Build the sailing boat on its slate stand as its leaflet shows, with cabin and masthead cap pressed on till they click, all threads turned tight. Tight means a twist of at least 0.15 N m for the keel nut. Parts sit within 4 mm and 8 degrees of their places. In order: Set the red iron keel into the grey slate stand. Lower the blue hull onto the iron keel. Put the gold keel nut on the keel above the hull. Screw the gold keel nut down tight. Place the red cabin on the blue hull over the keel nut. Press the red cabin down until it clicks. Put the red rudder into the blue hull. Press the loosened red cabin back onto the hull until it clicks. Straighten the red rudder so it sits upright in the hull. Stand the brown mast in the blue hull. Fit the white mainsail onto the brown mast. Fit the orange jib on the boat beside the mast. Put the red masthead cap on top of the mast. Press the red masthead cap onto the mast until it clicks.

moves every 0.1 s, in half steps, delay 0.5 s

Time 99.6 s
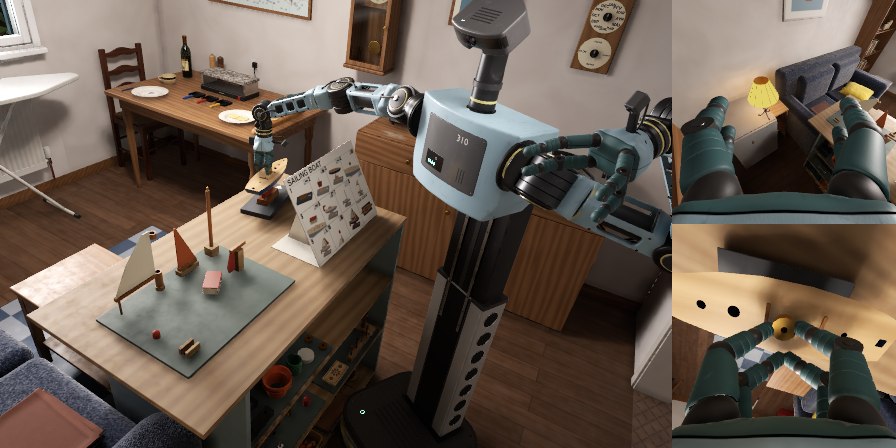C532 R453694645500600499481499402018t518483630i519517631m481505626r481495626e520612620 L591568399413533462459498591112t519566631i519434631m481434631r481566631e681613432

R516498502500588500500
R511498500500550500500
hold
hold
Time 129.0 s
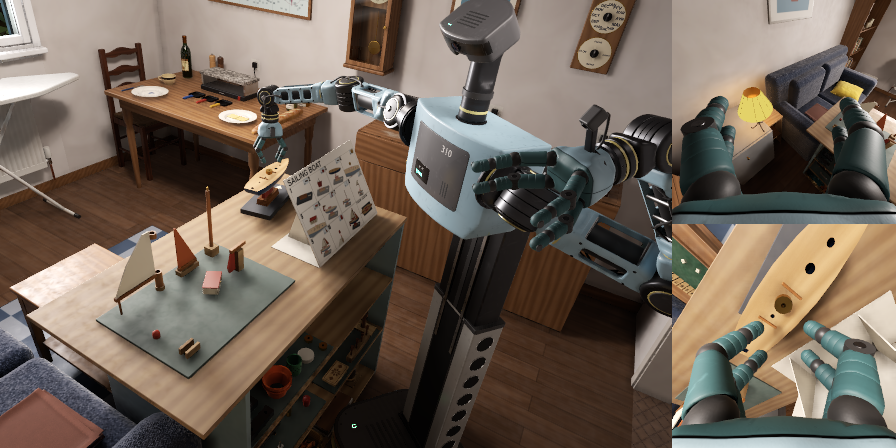C532 R460680638503599490595500530040t518472631i519528631m481528631r481472631e525607610 L564568380409533474471498596112t519566631i519434631m481434631r481566631e657613401

B503503497
hold
B501501499
hold
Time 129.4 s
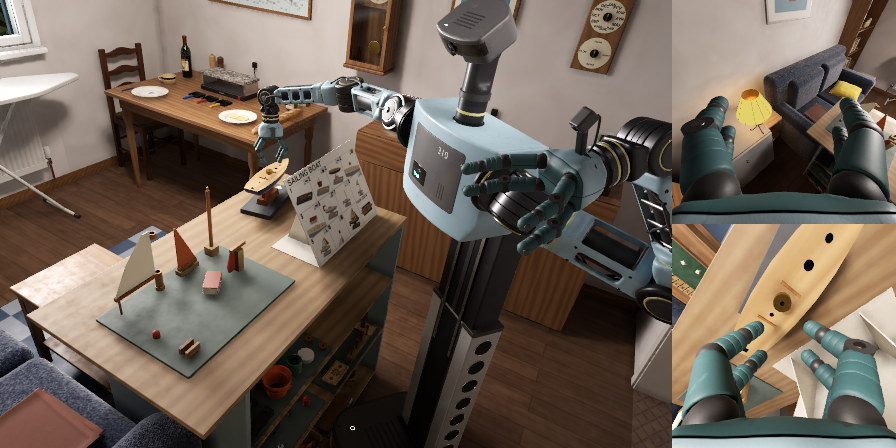C532 R461680637503599490596500529040t518472631i519528631m481528631r481472631e525607609 L560568377409533475473498596112t519566631i519434631m481434631r481566631e653613397

hold
B501500499
hold
B501501499
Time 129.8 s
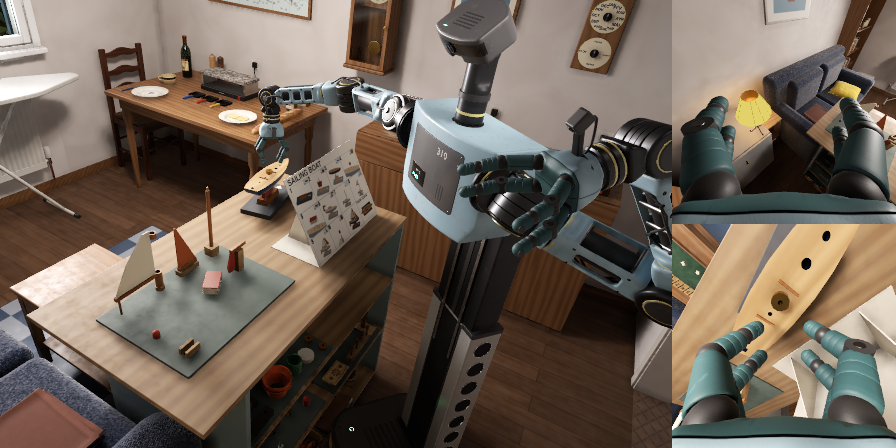C532 R461680637503599490596500528040t518472631i519528631m481528631r481472631e525607608 L559568377409533476474498596112t519566631i519434631m481434631r481566631e652613396

B501501499
B502501498
B502501498
B503502498
